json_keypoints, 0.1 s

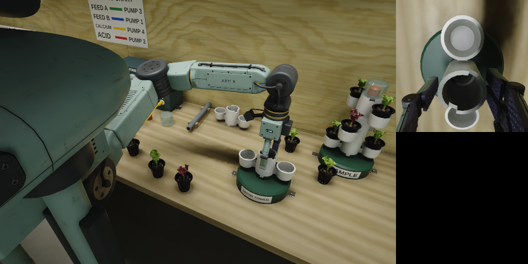R 572 -360 117, 0 0 -100, 99 -17 0, 67. Base. Camera -35 -355 606, 77 28 -57, 33 -94 -1
{"arm": {"points": [572.2, -360.0, 236.5, 529.4, -352.8, 116.5, 614.8, -367.3, 116.5]}, "base": [0.0, 0.0, 0.000]}

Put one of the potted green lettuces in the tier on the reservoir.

{"arm": {"points": [572.3, -360.2, 236.5, 525.4, -352.1, 116.6, 618.8, -368.0, 116.5]}, "base": [-0.1, -0.1, 0.000]}
